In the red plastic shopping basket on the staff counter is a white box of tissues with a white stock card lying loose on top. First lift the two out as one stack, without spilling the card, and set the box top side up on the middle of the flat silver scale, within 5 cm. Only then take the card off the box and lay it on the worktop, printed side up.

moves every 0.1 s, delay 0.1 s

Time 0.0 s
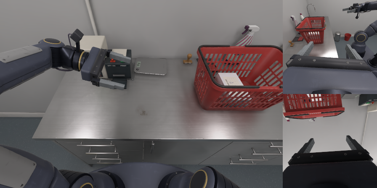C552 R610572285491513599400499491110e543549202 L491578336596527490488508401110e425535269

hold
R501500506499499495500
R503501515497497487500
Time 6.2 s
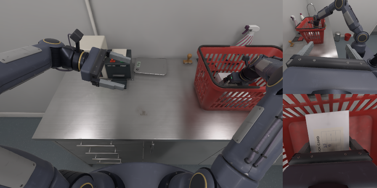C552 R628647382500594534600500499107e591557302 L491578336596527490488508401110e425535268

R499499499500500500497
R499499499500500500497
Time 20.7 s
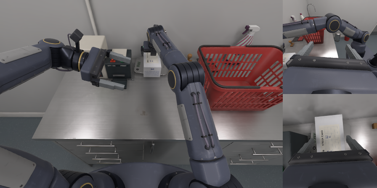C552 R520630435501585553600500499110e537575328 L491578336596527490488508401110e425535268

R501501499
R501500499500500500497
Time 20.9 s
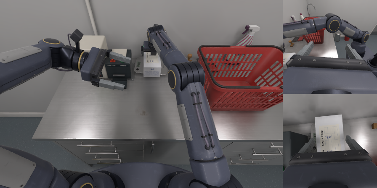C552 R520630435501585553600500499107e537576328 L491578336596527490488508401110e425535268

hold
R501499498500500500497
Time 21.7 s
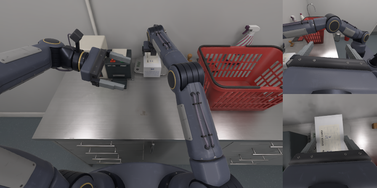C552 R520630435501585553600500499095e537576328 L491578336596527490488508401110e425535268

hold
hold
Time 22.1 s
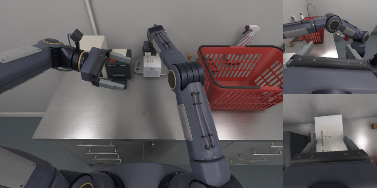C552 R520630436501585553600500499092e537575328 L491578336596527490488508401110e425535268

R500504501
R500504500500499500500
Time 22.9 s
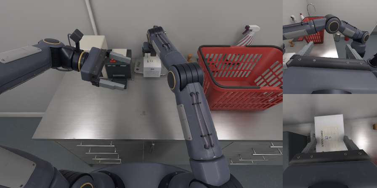C552 R520632436501585553600500499092e537577328 L491578336596527490488508401110e425535268

hold
hold
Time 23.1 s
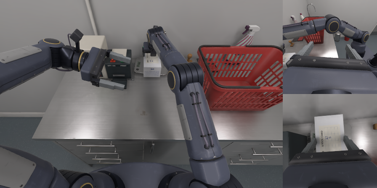C552 R520632436501585553600500499092e537577328 L491578336596527490488508401110e425535268

R501500498
R501501498500500500497
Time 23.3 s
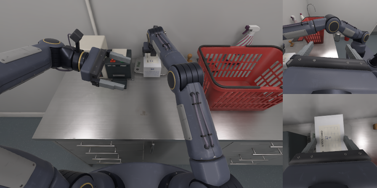C552 R520632436500585553600500499092e537577328 L491578336596527490488508401110e425535268

hold
hold
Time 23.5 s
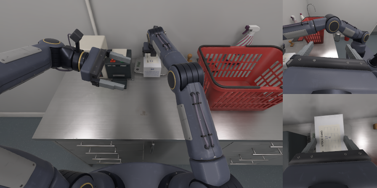C552 R520632436500585553600500499092e537577328 L491578336596527490488508401110e425535268

hold
R500501499500500500497
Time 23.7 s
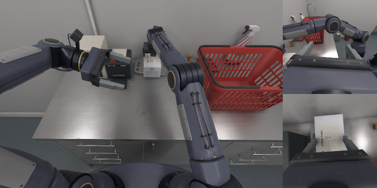C552 R520632436500585553600500499089e537577328 L491578336596527490488508401110e425535268

hold
R501501499500500500497
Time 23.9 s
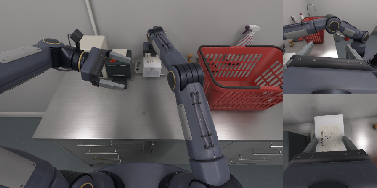C552 R520632436500585553600500499086e537577328 L491578336596527490488508401110e425535268

hold
R501501499500500500497
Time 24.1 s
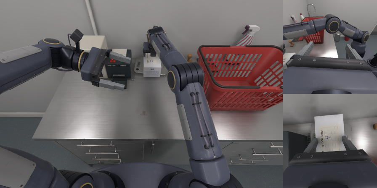C552 R520632436500585553600500499083e537577328 L491578336596527490488508401110e425535268

hold
R501501499500500500497
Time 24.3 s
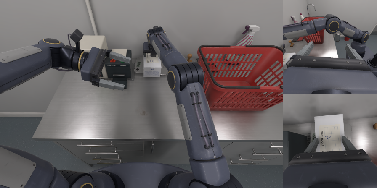C552 R520632436500585553600500499080e537577328 L491578336596527490488508401110e425535268

hold
R501501499500500500497
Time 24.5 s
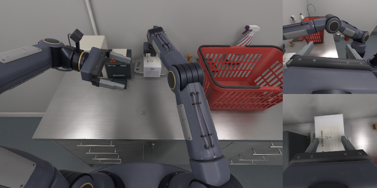C552 R520632436500585553600500499077e537577328 L491578336596527490488508401110e425535268

hold
R501501499500500500497
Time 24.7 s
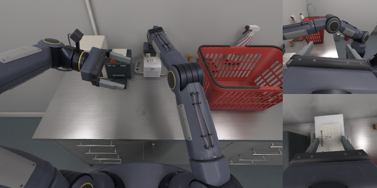C552 R520632436500585553600500499075e537577328 L491578336596527490488508401110e425535268

hold
R501501499500500500497
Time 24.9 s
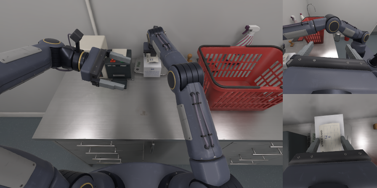C552 R520632436500585553600500499072e537577328 L491578336596527490488508401110e425535268

hold
R501501499500500500497
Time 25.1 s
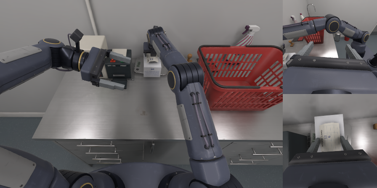C552 R520632436500585553600500499069e537577328 L491578336596527490488508401110e425535268

hold
hold
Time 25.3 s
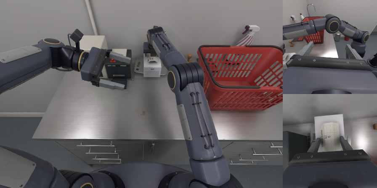C552 R520632436501585553600500499067e537577328 L491578336596527490488508401110e425535268

hold
R501494496
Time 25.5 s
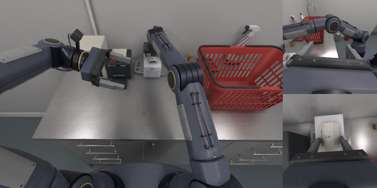C552 R520632436501585553600500499067e537577328 L491578336596527490488508401110e425535268

R502487492
R505480479500499500500
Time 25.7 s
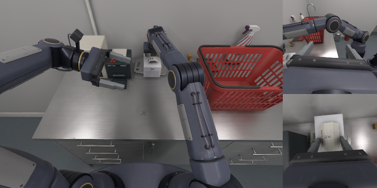C552 R520630435501585553600500499067e537574327 L491578336596527490488508401110e425535268

R508479464500497500500
R510487454500496500500
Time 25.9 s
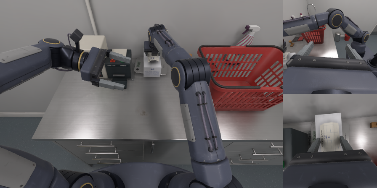C552 R522626428500585553600500501067e540564321 L491578336596527490488508401110e425535268

R511496450500496500500
R511501451499496500500
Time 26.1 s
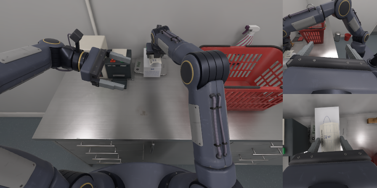C552 R524625418498584554600500504067e543554313 L491578336596527490488508401110e425535268

R510501450499495500500
R510501450499495500500
